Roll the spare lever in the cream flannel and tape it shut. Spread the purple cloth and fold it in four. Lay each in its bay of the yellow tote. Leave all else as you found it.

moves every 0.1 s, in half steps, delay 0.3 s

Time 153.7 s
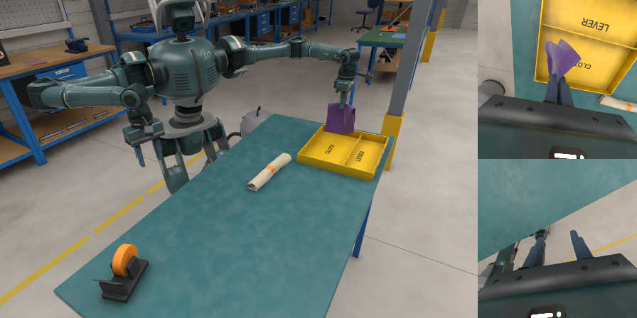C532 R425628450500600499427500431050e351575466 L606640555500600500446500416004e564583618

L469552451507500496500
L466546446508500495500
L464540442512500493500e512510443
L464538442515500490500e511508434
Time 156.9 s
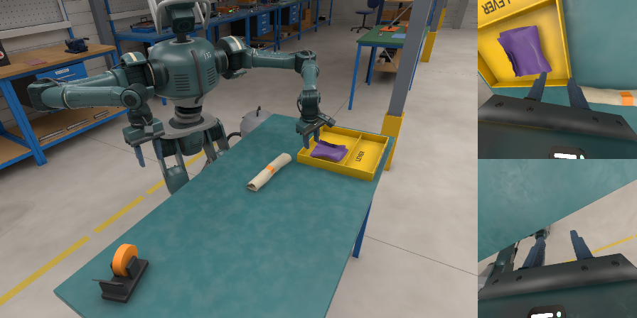C532 R425628450500600499427500431050e351576466 L561653510513597519411520459049e566588573

L421502472492568517508
L418504471491568515500e491504475
L417510469491566513500e489500467
L421520472492558510500e487512468
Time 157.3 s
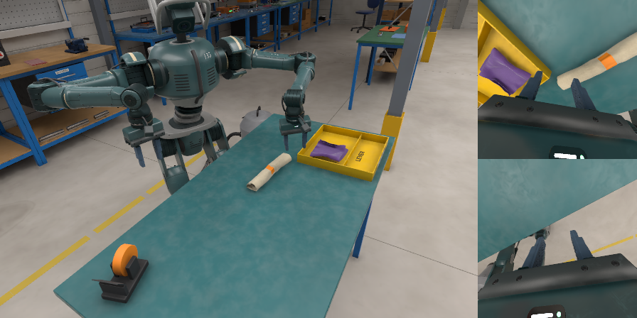C532 R425628450500600499427500431050e351576466 L544653504506599510401505509065e565589569

L430528475494548509500e486522471
L448534481494534506500e488522477
L468534487495520503500e490514480
L485522495498508501500e496510493
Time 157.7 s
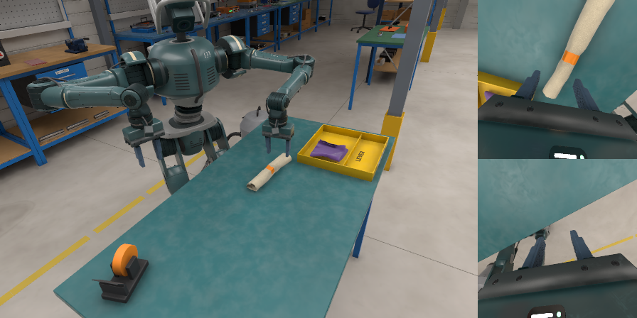C532 R425628450500600499427499431050e351575466 L527657498501600502414499550065e562591562

L496508498500502500500
L500500500
hold
hold
